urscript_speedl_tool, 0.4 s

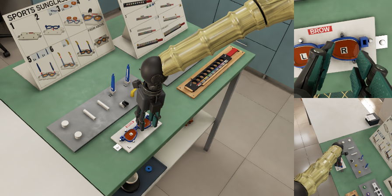R 75 766 672, -1 100 1, 91 0 41, 38. Camera 802, 7 70 72, 100 -10 0

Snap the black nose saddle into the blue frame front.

speedl(in_tool([0.072, -0.012, -0.048, 0.00, 0.00, 0.61]), a=5)
rq_move(164)
